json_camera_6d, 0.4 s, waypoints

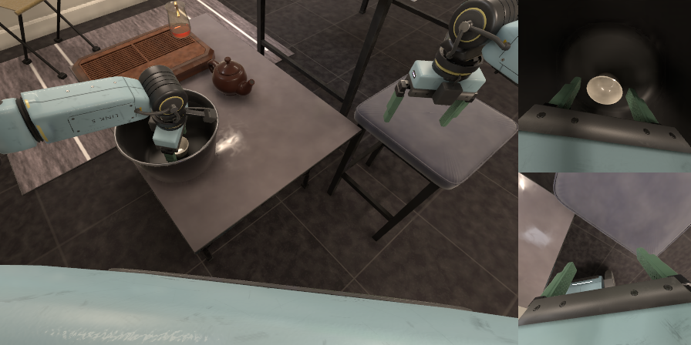R 341 -119 579, 0 53 85, 99 9 -6, 110. L -209 -70 682, -15 38 91, -12 91 -40, 83. Camera 579, 0 -53 -85
{"right": {"position": [0.341, -0.119, 0.579], "rotation": [0.105, -0.841, 0.532, 0.994, 0.089, -0.056], "gripper": 0.110}, "left": {"position": [-0.209, -0.070, 0.682], "rotation": [0.981, 0.171, 0.094, -0.120, 0.908, -0.402], "gripper": 0.083}}

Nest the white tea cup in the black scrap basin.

{"right": {"position": [0.341, -0.119, 0.579], "rotation": [0.105, -0.841, 0.532, 0.994, 0.089, -0.056], "gripper": 0.110}, "left": {"position": [-0.209, -0.080, 0.666], "rotation": [0.981, 0.171, 0.094, -0.120, 0.907, -0.403], "gripper": 0.083}}
